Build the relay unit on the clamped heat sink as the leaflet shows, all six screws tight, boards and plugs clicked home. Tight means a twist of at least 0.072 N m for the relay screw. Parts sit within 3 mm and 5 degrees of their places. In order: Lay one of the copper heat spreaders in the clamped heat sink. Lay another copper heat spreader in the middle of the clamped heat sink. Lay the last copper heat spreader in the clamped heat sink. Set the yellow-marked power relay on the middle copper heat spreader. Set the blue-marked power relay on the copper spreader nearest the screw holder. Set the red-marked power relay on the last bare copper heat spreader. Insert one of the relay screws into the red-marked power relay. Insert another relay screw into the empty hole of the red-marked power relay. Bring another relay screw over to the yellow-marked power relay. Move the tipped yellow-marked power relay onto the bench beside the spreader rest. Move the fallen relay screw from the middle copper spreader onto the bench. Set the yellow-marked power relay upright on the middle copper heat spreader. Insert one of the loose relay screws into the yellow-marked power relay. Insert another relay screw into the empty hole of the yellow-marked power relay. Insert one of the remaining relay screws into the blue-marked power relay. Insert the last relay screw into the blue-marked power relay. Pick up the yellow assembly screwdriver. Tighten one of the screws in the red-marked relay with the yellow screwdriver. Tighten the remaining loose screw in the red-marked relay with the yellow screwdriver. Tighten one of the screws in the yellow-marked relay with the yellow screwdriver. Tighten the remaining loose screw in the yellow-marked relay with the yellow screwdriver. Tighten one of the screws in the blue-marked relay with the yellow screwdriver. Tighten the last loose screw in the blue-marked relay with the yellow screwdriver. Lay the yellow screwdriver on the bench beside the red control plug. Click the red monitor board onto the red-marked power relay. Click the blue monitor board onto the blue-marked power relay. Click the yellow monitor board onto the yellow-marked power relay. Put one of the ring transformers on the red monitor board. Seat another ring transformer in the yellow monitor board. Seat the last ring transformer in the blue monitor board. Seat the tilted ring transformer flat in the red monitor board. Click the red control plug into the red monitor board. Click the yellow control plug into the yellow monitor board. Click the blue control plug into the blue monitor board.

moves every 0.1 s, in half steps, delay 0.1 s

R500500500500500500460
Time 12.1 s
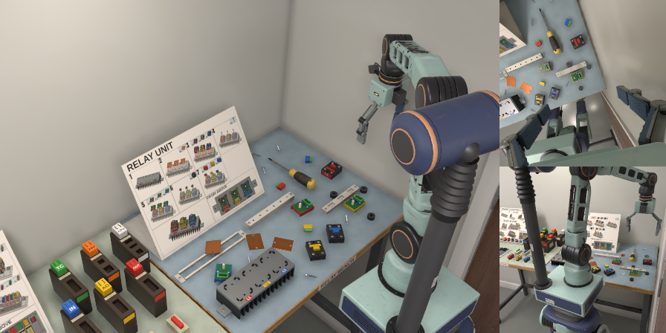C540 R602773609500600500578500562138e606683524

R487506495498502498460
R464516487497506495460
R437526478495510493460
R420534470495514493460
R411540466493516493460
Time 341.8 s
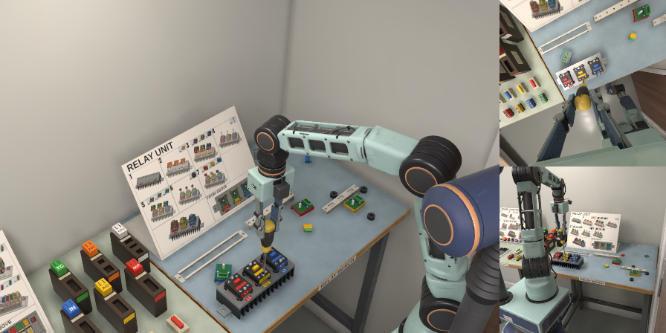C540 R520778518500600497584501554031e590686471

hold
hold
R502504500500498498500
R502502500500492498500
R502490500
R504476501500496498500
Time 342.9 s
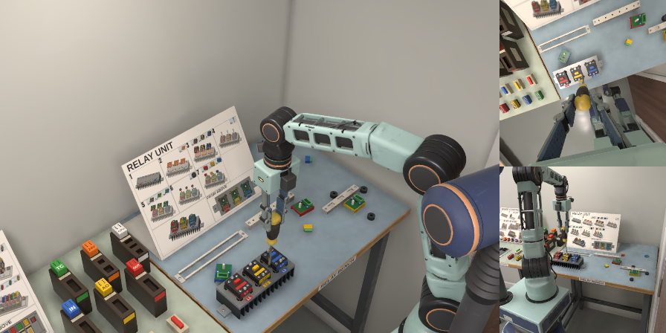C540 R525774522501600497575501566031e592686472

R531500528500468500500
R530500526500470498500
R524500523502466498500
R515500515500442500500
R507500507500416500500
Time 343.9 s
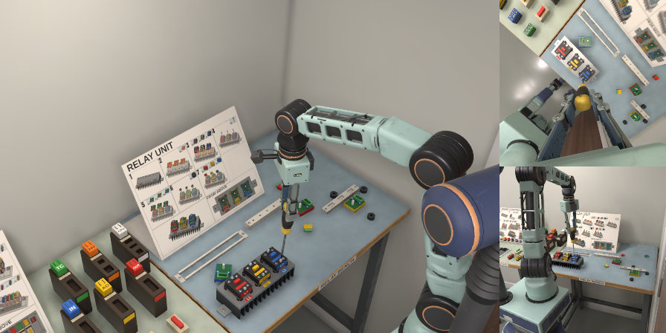C540 R534774531503600500467501594031e595685474

R497500504500400500500
R497500504500398500500
R497502504500398500500
R498502502500398500500
R498500502500408500500
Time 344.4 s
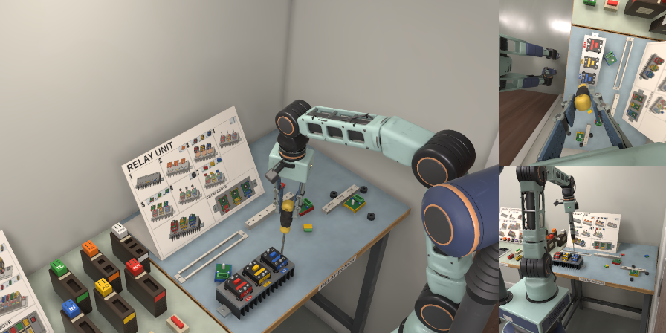C540 R533775532502600502404501527031e596685475

R498500500500442500500
R500500500500480500500
hold
hold
hold
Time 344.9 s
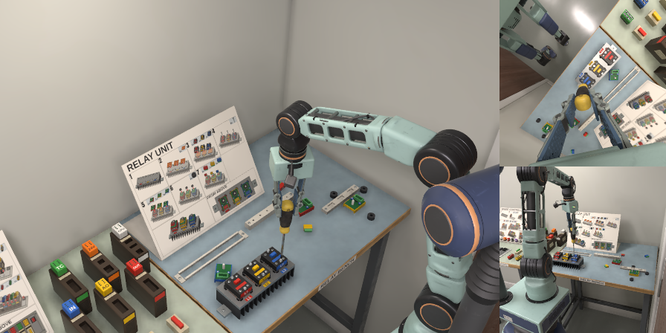C540 R533775532501600503401501483031e597685475

R498502500
R498506500
R498512500
R500514500500506500500
R502510500500542500500
R502508498500582500500
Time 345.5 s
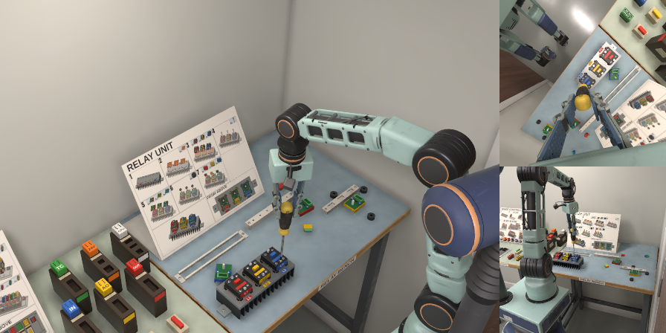C540 R533777532501600503401501488031e597685475

R502508498500602498500
R503508496500606498500e487502493
R503508496500604500500
R503508496500608498500
R501508496500606498500
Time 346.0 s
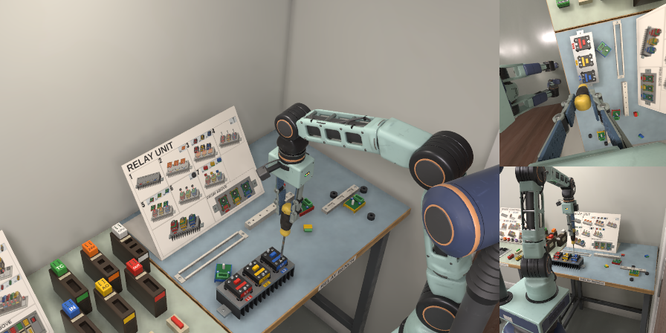C540 R533777531503600501431501573031e595685474

R501508496500608500500
R501508496500606500500
R498508498498608500500
R498506498498606498500
R498506498498604500500
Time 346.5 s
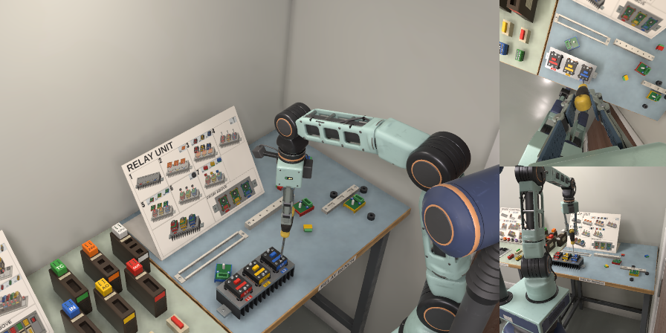C540 R533777531502600498523501597031e594685474

R499506496500606500500
R496506497500606500500
R496506499498608500500
R496504501498604500500
R496504499498606500500
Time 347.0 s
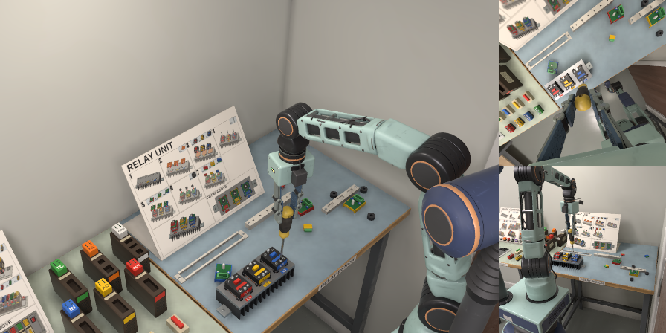C540 R532777530500600497594501535031e593685473

R496504499500606500500
R498504502500606500500
R497504504498606500500
R499504504498606502500e494500491
R500504502500608500500
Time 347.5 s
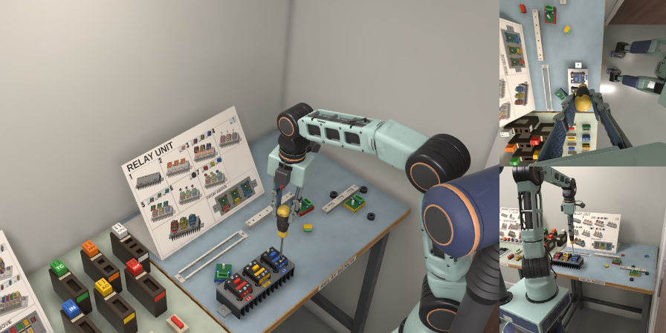C540 R531777531497600498581501442031e593685472

R498504502500606500500
R499502504500598500500
R500494502500562500500
R500486500500518500500
R500488498500462500500
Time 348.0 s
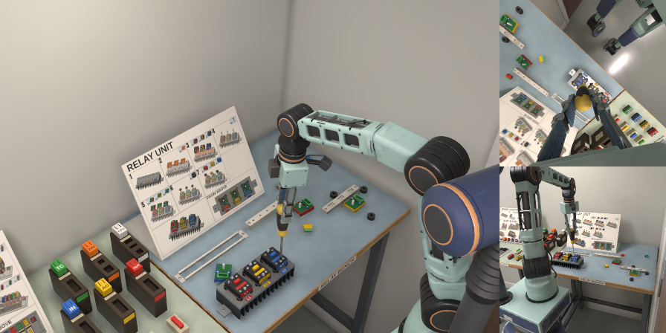C540 R531776531497600501519501402031e592685470

R500494498500418500500
R500498498500398500500
R501500496498398500500
R501500496498396500500
R503500496500396500500
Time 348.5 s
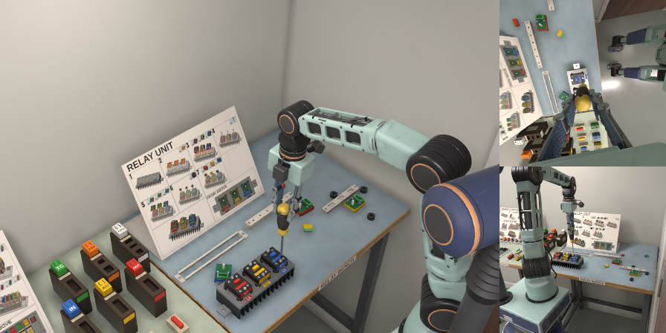C540 R531775531498600498583501444031e593685471

R505500497500396500500
R505500497500394500500
R502500498498396500500
R504500501498396500500
R504500501500396500500
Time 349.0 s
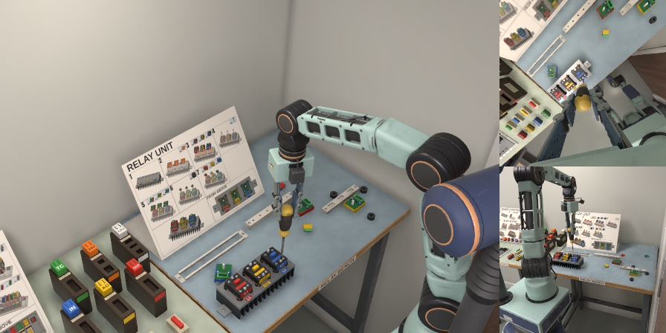C540 R532775530500600496592501539031e593685473

R504500501500396500500
R504500501500394500500
R504500503500396500500
R501500504500396500500
R501500504500394500500
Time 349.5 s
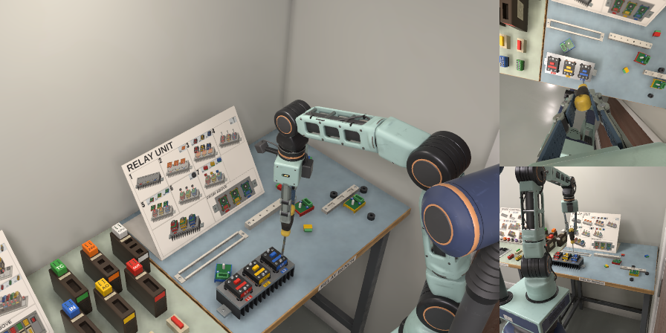C540 R533775530503600498519501598031e594685474

R501500504500396500500e501500496
R501500504500396500500
R500500502500396500500
R499500504500398500500
R499500504500396500500
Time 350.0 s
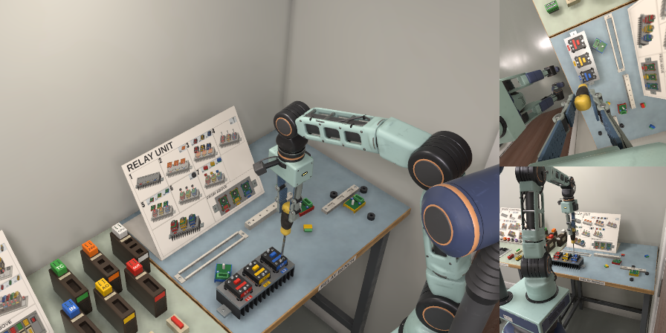C540 R533775531503600501430501571031e595685474

R497500504500394500500
R496500501500394500500
R496502501500404500500
R500508502500440500500
R500514500
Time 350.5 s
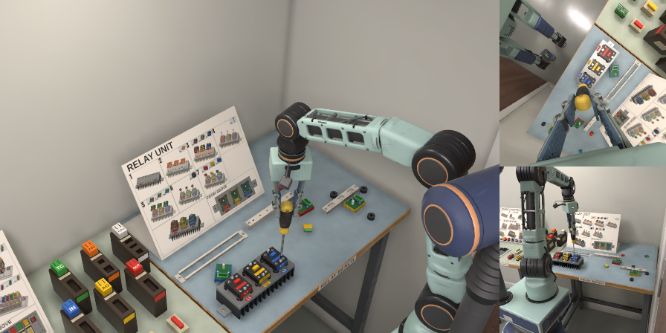C540 R532776532501600503401502487031e596685475

R500510500500496500500
hold
hold
R502506500500544500500
R502506498500588500500
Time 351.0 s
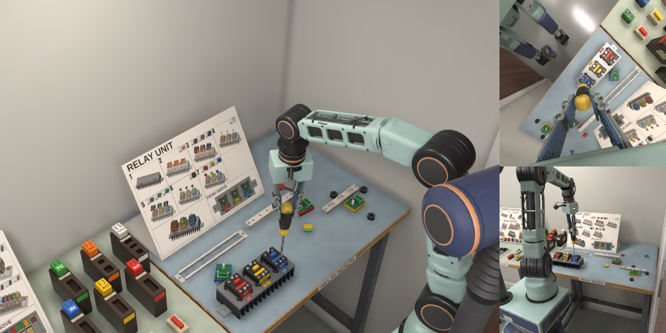C540 R533777532501600503401501485031e596685475

R503506496500608498500
R503506496500608498500
R503506496500606500500
R503506496500606500500
R501506496500606498500
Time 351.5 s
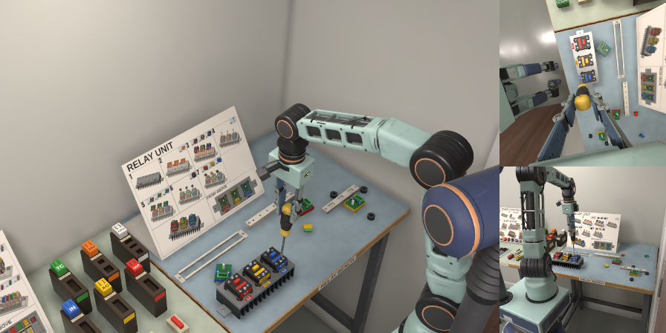C540 R533777531502600501431501573031e595685475

R499506496500608498500
R499506496498606500500e487502495
R501506496498606500500
R497506495500608498500
R497506495500608498500
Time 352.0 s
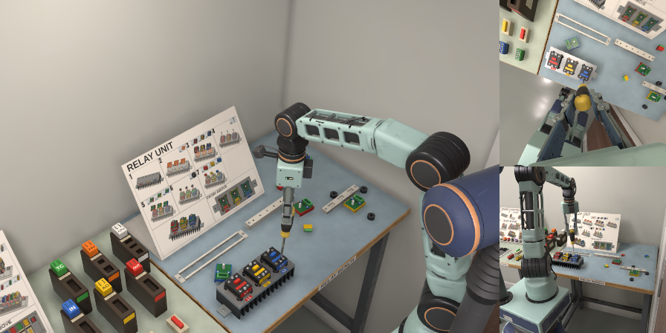C540 R533777530502600498523501597031e593685474

R496506497498608500500
R498504498498606500500
R496504497500606500500
R496504497500606500500
R496504501498608500500
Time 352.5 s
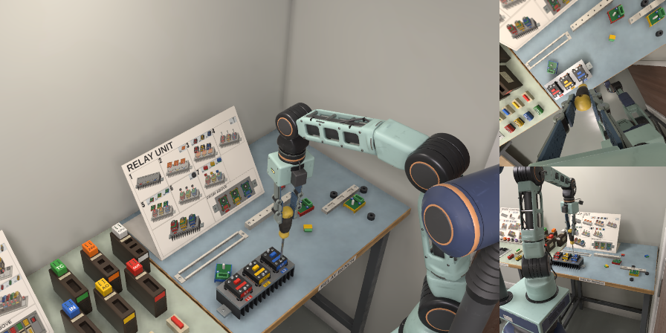C540 R532777530500600498594501534031e593685473

R496504501498606500500
R498504502500608500500
R498504502500606500500
R497504504500608502500
R497504504500608500500
